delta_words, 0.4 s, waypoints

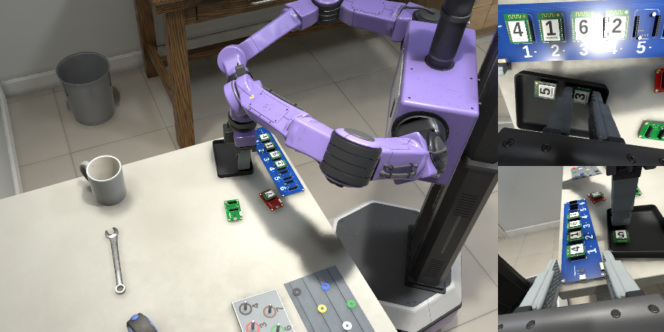R 37 1015 1053, 33 40 -85, -93 0 -36, 59. L -1 1009 931, 0 100 0, 16 0 -99, 25. Camera 1033, 1 74 67, 100 -1 0

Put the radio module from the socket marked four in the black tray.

R right 0 tipaway 0 close 10 L right 1 up 12 tipaway 1 cw 4
